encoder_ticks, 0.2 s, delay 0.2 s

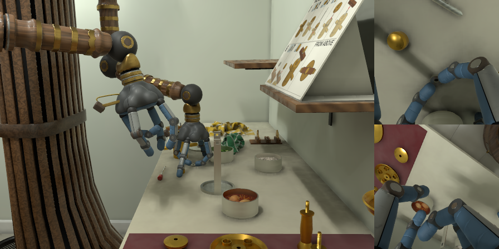R joints -67 -53 36 129 11 -74 -38, 379 -348 968, 29 -11 -95, 17 98 -6, 58, tips 0 -32 179, -25 0 126, 0 45 179, -45 0 179. L joints -23 -6 -2 87 0 -80 10, 437 73 781, 0 0 -100, -97 26 0, 15, tips 0 17 162, 138 0 164, 0 -17 162, -136 0 165. Torso joints 646. Camera 588 -1237 1209, -13 97 -19, 99 13 -2
1289,1450,2454,3512,2179,1204,1614,58,0,-32,179,-25,0,126,0,45,179,-45,0,179,1786,1976,2027,3034,2044,1137,2161,15,0,17,162,138,0,164,0,-17,162,-136,0,165,646

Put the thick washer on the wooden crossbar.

1289,1450,2454,3512,2179,1203,1614,58,0,-32,179,-25,0,126,0,46,179,-44,0,179,1786,1974,2027,3042,2044,1130,2160,1,0,14,160,129,0,170,0,-12,159,-128,0,171,646
